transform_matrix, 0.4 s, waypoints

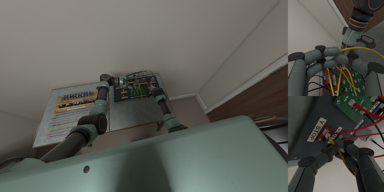R 615 -204 67, 70 -5 -71, 58 62 53, 0, tips 0 -4 146, 12 5 148, -12 4 147. L 584 -77 232, 0 -95 -31, -77 20 -61, 0, tips 0 6 130, 12 -3 130, -12 -3 131. Base. Camera 120 -15 812, 50 -11 -86, -22 -98 0
right matrix: -0.415 0.580 0.701 0.615 0.784 0.619 -0.048 -0.204 -0.461 0.529 -0.712 0.067; gripper: 0.000; thumb: 0.000 -0.004 0.146; index: 0.012 0.005 0.148; middle: -0.012 0.004 0.147
left matrix: -0.642 -0.767 0.002 0.584 -0.243 0.200 -0.949 -0.077 0.727 -0.610 -0.315 0.232; gripper: 0.000; thumb: 0.000 0.006 0.130; index: 0.012 -0.003 0.130; middle: -0.012 -0.003 0.131
base: 0.000 0.000 0.000

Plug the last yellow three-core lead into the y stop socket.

right matrix: -0.415 0.580 0.701 0.615 0.783 0.620 -0.049 -0.205 -0.463 0.529 -0.712 0.060; thumb: 0.000 0.002 0.143; index: 0.012 -0.001 0.145; middle: -0.012 -0.001 0.145
left matrix: -0.642 -0.767 0.002 0.584 -0.243 0.200 -0.949 -0.077 0.728 -0.610 -0.315 0.232; thumb: 0.000 -0.009 0.118; index: 0.012 0.009 0.122; middle: -0.012 0.008 0.123
